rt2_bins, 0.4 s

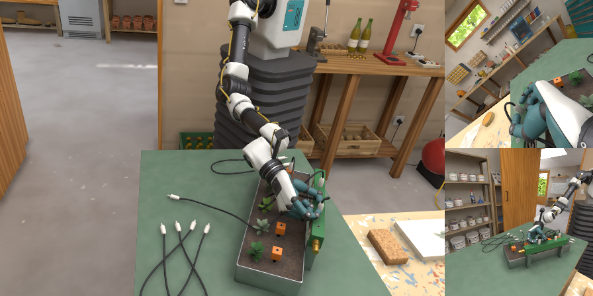R 678 -419 145, 77 58 -24, 59 -80 -5, 13, tips 18 27 106, 17 66 108, 7 43 74, -10 40 66, -22 40 59. Base. Camera 1024 -1020 701, -66 52 -54, 57 82 9

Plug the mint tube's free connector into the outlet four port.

0 112 113 138 125 131 128 223 128 129 128 128 128 128 128 128 128 128 128 128 129 127 129 128 128 128
